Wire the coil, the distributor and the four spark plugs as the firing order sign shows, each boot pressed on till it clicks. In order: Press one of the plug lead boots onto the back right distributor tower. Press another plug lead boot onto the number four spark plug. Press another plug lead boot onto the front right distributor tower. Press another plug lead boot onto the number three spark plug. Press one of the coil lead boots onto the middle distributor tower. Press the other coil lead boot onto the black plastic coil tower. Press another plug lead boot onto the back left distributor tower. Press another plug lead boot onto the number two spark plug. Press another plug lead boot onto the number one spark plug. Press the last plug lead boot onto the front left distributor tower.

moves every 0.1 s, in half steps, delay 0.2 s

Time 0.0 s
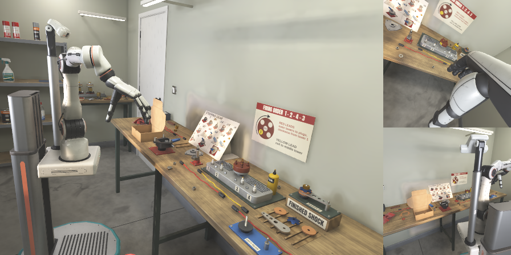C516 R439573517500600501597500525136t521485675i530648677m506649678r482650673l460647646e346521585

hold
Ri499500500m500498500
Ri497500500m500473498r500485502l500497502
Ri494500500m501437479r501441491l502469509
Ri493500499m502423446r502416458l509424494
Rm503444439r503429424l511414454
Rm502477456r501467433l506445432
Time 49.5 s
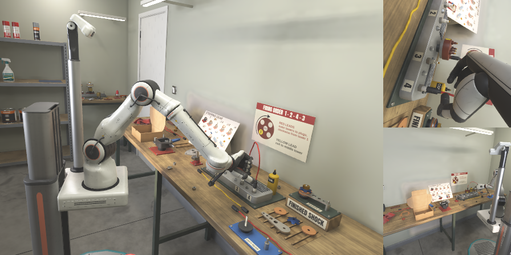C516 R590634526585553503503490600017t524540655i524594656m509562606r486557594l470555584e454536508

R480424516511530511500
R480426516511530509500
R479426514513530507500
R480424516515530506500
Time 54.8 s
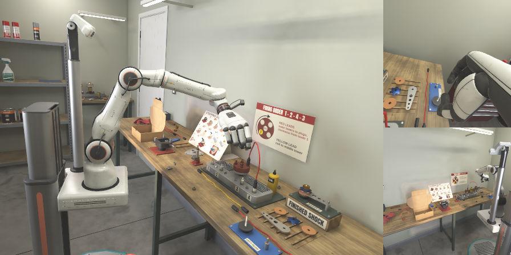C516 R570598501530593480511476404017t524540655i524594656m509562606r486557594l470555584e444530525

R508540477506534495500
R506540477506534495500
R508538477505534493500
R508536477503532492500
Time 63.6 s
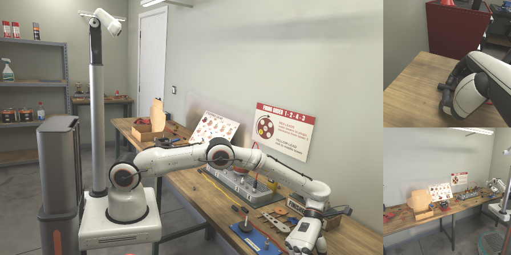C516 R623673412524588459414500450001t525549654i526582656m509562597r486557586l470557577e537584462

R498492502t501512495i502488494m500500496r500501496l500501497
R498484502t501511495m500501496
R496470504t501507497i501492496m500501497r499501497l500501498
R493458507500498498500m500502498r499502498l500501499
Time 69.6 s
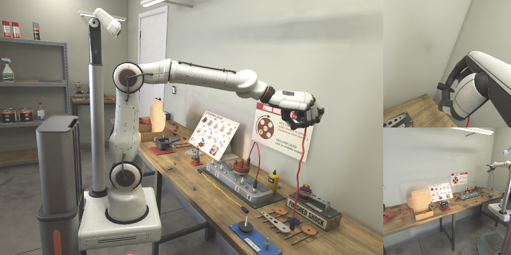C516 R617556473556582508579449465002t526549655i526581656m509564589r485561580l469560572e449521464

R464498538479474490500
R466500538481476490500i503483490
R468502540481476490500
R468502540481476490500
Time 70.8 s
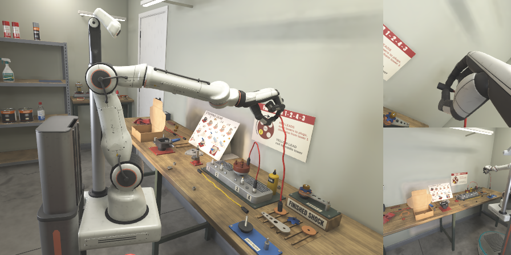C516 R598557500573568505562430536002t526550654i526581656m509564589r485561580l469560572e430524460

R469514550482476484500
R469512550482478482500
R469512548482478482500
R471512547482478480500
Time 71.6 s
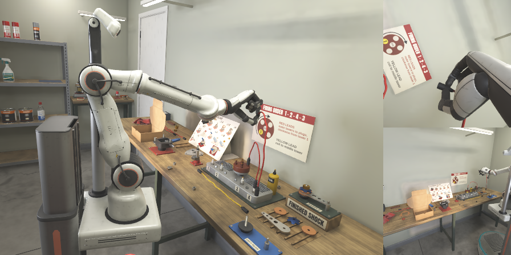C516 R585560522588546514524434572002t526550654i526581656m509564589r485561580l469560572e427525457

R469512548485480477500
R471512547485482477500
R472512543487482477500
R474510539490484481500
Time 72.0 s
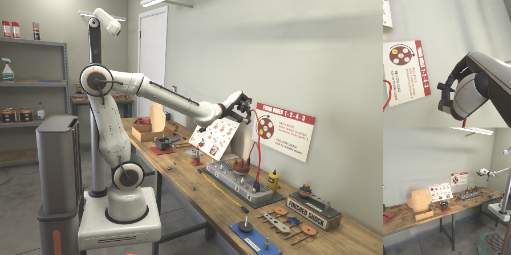C516 R578562533592532522501441581002t526550654i526581656m509564589r485561580l469560572e429525456

R479506530492486485500
R484504524495488488500
R492504515495492492500t501515493i503485491
R495502509497496494500t500511495i502489494m500500499r500501499l500500499
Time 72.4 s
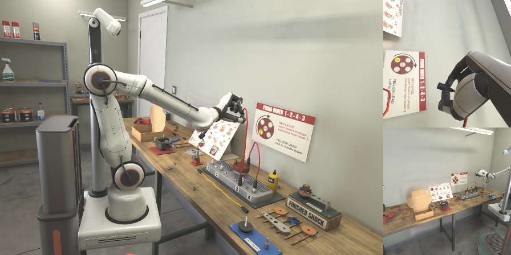C516 R573563541593521530485449584002t526550654i526581656m509564589r485561580l469560572e432524456

Rt500507497i501492496
hold
Rl501500500
Rm500500501
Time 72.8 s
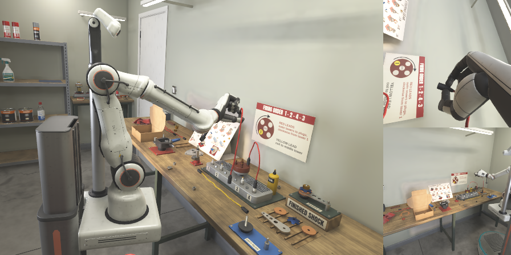C516 R572564543593518532481451585003t525549655i526581656m509564588r486562579l468560571e432524456

R500500498
hold
R502500498
R502500498
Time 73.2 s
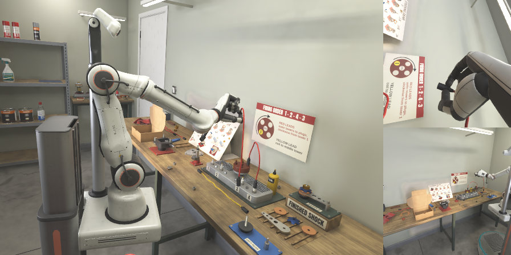C516 R572564543593519532481451585003t525549655i526581656m509564589r486562579l468560571e432524456

hold
R500500498
hold
hold
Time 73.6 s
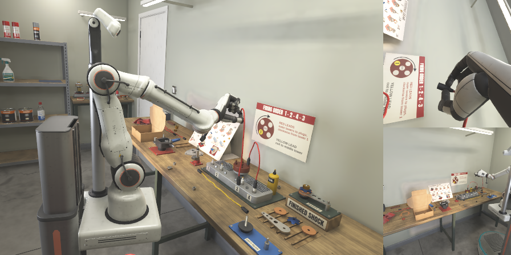C516 R572564543593519532481450585003t525549655i526581656m509564589r486562579l468560571e433523457

B499500500
B492496500
B479489499
B465482499
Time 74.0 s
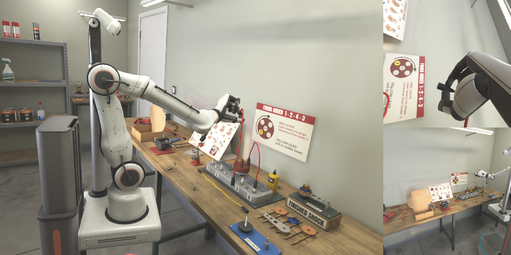C516 R572564543593519532481451585003t525549655i526581656m509564589r486562579l468560571e432523456

Rt501511496i502490495l501500501 B456477499
Rt501510496i502491495 B454476499
Rt500509497 B459479499
Ri501492496 B468484500
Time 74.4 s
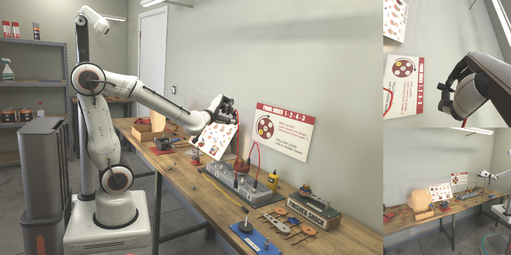C516 R559564531593518532481451585003t526549655i526581656m509564589r486562579l469560572e417524443

Rt500509496i501491495 B482491500
hold
hold
Ri501492496
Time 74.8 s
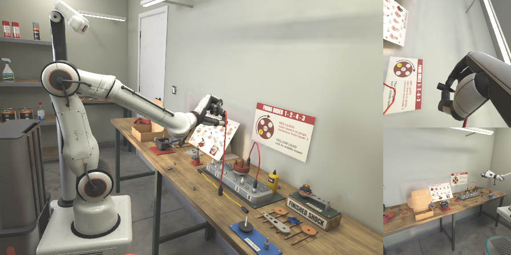C516 R548563521593518532481450585003t525549655i526581656m509564589r486562579l469560572e409523436

hold
hold
hold
hold
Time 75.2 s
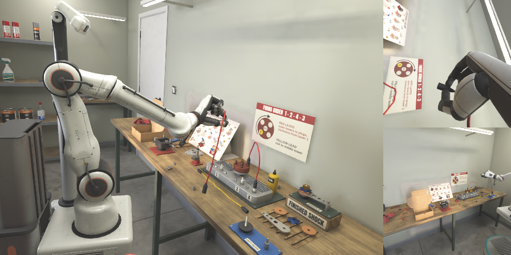C516 R550564522593518532481451585003t525549655i526581656m509564589r486562579l469560572e410523436

hold
hold
hold
hold
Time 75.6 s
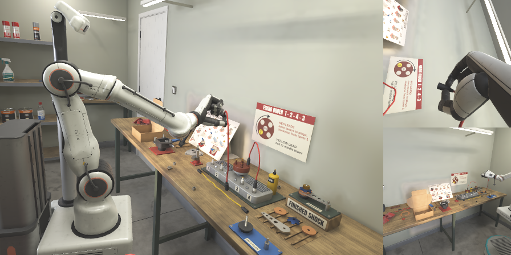C516 R550564522593519532481450585003t525549655i526581656m509564589r486562579l469560572e410523436

hold
hold
hold
hold
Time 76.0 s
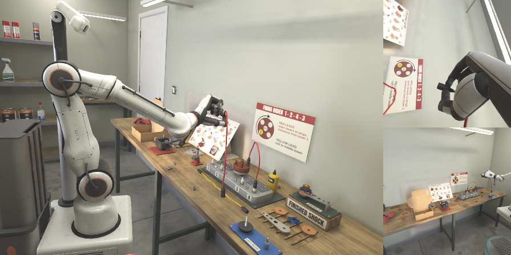C516 R550564522593519532481450585003t525549655i526581656m509564589r486562579l469560572e410523436

hold
hold
hold
hold
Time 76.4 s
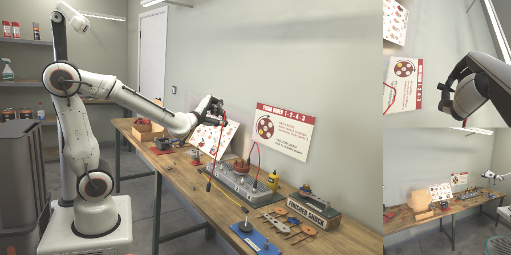C516 R550564522593519532481451585003t525549655i526581656m509564589r486562579l469560572e410523436

hold
hold
hold
hold
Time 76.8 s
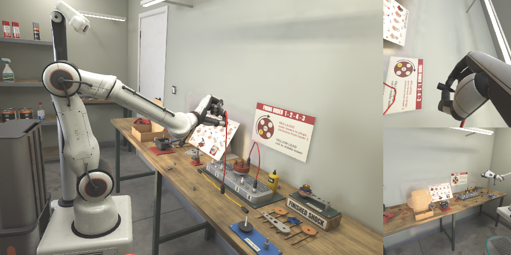C516 R550564522593519532481451585003t525549655i526581656m509564589r486562579l469560572e410523436

hold
hold
hold
hold
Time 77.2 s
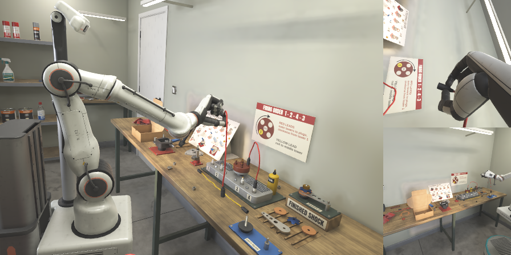C516 R550564522593519532481450585003t525549655i526581656m509564589r486562579l469560572e410523436

hold
hold
hold
hold
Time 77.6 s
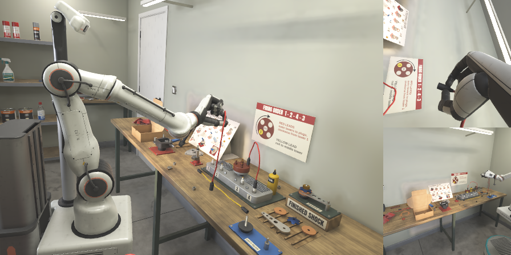C516 R550564522593519532481451585003t525549655i526581656m509564589r486562579l469560572e410523436

hold
hold
hold
hold
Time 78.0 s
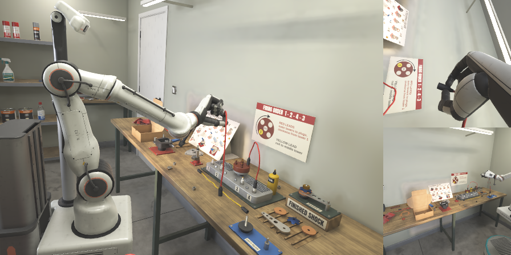C516 R550564522593519532481451585003t525549655i526581656m509564589r486562579l469560572e410523436

hold
hold
hold
hold
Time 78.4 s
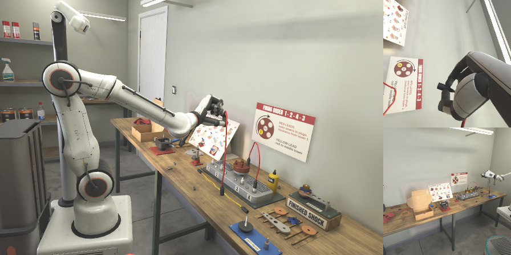C516 R550564522593519532481450585003t525549655i526581656m509564589r486562579l469560572e410523436

hold
hold
hold
hold
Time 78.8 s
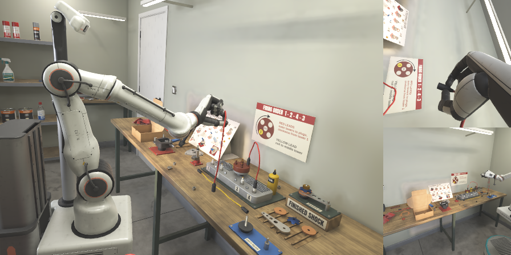C516 R550564522593519532481451585003t525549655i526581656m509564589r486562579l469560572e410523436

hold
hold
hold
hold
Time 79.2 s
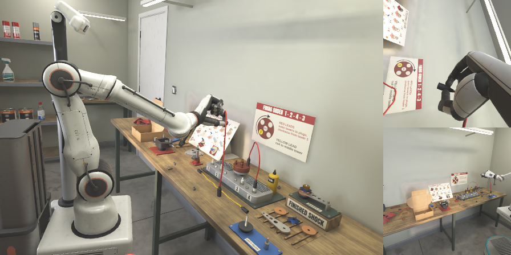C516 R550564522593519532481451585003t525549655i526581656m509564589r486562579l469560572e410523436

hold
R506502499
R516504498
R528510499
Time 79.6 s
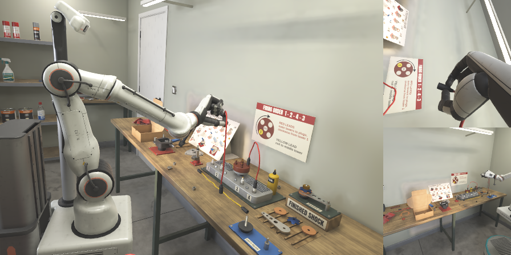C516 R550564522593519532481450585003t525549655i526581656m509564589r486562579l469560572e410523436

R538516502
R546526501
R548534501
R546546501
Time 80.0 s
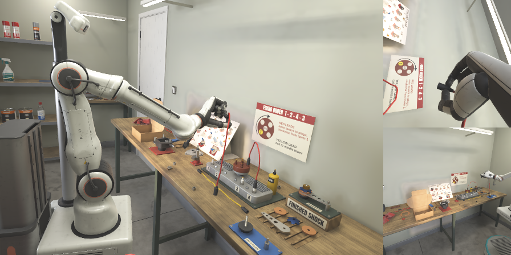C516 R557567523593519532481450585003t525549655i526581656m509564589r486562579l469560572e419522440

R545558503498500500500
R535566506496500500500
R521570510494500501500
R506574515490500503500
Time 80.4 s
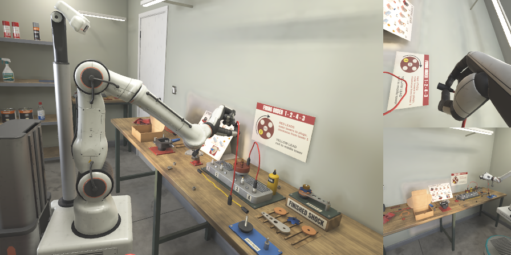C516 R567578523593519532481451585003t525549655i526581656m509564589r486562579l469560572e435521446

R496574521484500504500t500510496i502491496
R495574529481500506500t500512495i502489495
R498566536479500506500t500510496i502491496
R503560548477500507500t501512495i502489495
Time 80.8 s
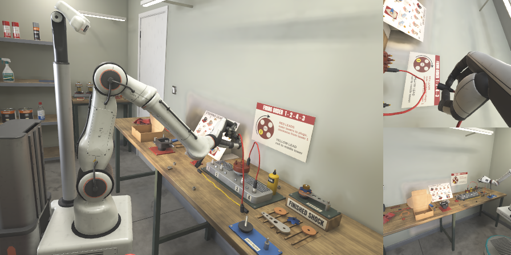C516 R568595527592524530482459589003t525549655i526581656m509564589r486562579l469560572e443523449

R508554555475500509500t501513494i502488494
R515548563475500509500t501515493i502486492
R521544568475500509500t501517492i503484491
R530542573477500509500t502519491i504483490
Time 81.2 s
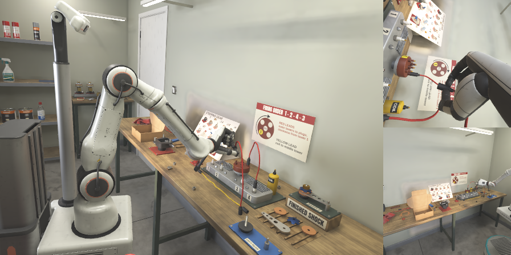C516 R570609538591534524484475595002t525549655i526581657m509564589r486562579l469560572e450525455

R536538575479498506500
R538534568483498506500t502518491
R536530558485500506500
R531524547488500503500
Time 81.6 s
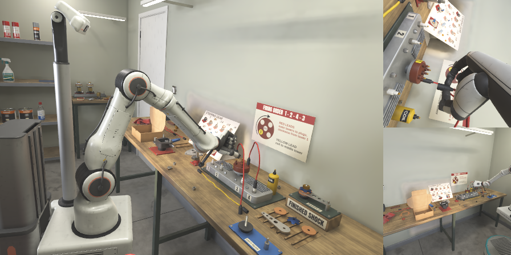C516 R578620554589543517485491598001t524550654i531581657m509564589r486562579l469560572e460530465

R528520537492498501500
R525514523496498500500
R519510512498500500500
R512504503
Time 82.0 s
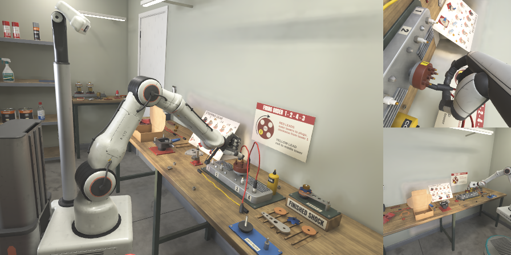C516 R585627564588546513485500599001t524550654i532581656m509564589r486562579l469560572e467535472

R508500501t504516493i497484491
Rt504511495i497488494m500500499r500500499l500500499
Rt504507497i498492496
hold
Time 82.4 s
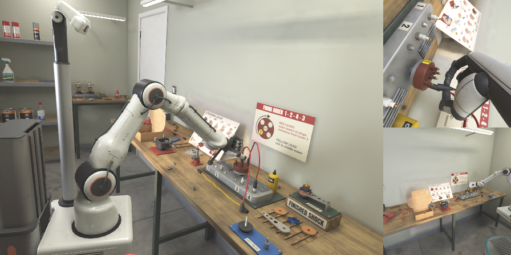C516 R588628565588547513486500599001t525550654i527581656m509564589r486562579l469560572e469536473

Rt501508496i501492496l501500501
Rm500500501
hold
R498496496
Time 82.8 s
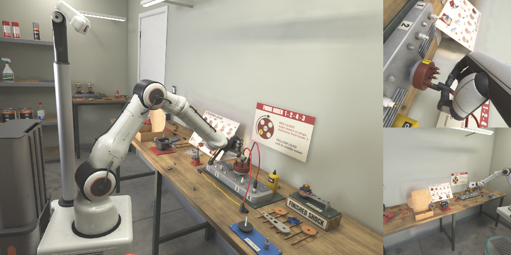C516 R588628565588547513485500599003t527549654i526582657m509564588r486562579l468560571e469536473

hold
hold
hold
R498502498488500497500t500513495i502488494r500499501
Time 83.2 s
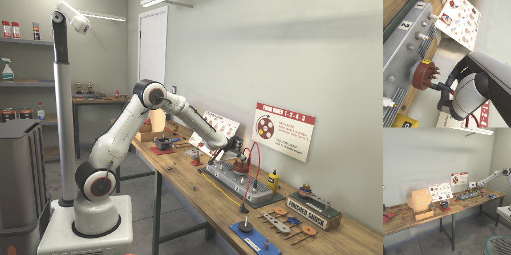C516 R588628565588547513485500599003t527549654i526582657m509564589r486562579l469560572e469536473

R500506498477500492500t500515494i503486493
R498508498483500494500t500517492i503484491
R498510496t501519490i503481489
R498510496t502519491r500501499
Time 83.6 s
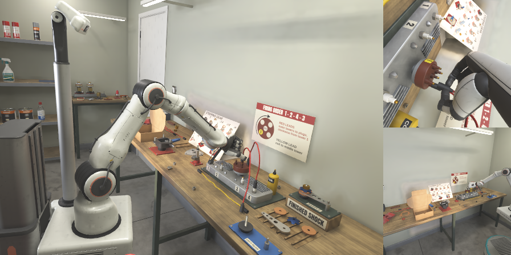C516 R588629565589545508485511598002t527550654i526582657m509564589r486561580l469560572e468537474

R498510496t501514493i499485491m500500499l500500499
R498512498t504517492i490487491
R500512498
Rt507519491l501500500
